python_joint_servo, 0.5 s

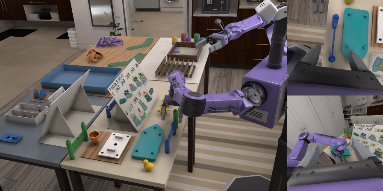R joints 139 39 80 123 93 14 40, 370 116 426, 29 94 -20, 94 -31 -12, 94. L joints 127 66 52 121 35 140 103, 396 376 113, -17 49 -86, 94 33 0, 80. Torso joints 673. Base. Camera -341 1346 963, 60 -63 -50, -75 -66 -7
right.servo_j([2.422, 0.682, 1.405, 2.154, 1.629, 0.251, 0.705])
right.gripper.move(0.094)
left.servo_j([2.225, 1.157, 0.903, 2.103, 0.608, 2.445, 1.797])
left.gripper.move(0.080)
torso.move(0.673)
base.move(0.000, 0.000, 0.000)

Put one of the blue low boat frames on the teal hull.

left.servo_j([2.253, 1.126, 0.849, 2.088, 0.571, 2.525, 1.799])
